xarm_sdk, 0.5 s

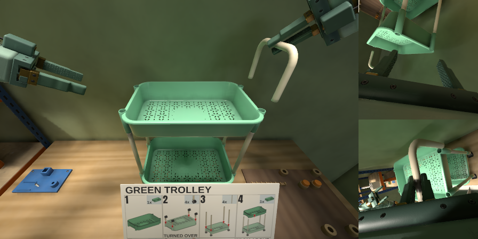R 520 -238 1358, 42 60 -68, -1 -75 -67, 14. L 454 244 1290, 45 -68 -58, 83 55 0, 84. Base. Head 0 38. Camera 142 0 1418, 79 0 -61, 0 -100 0
right.set_servo_cartesian([519.6, -238.2, 1357.6, -135.6, -17.9, -17.2])
right.set_gripper_position(106)
left.set_servo_cartesian([453.7, 244.5, 1289.9, -179.6, 54.5, 123.7])
left.set_gripper_position(649)
base.move(0.0, 0.0, 0.0)
head.move(0.1, 37.8)

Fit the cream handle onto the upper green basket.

right.set_servo_cartesian([516.8, -215.1, 1346.8, -135.1, -17.8, -16.3])
right.set_gripper_position(0)
left.set_servo_cartesian([453.7, 244.2, 1289.8, -179.7, 54.6, 123.7])
base.move(-0.1, 0.0, 0.0)
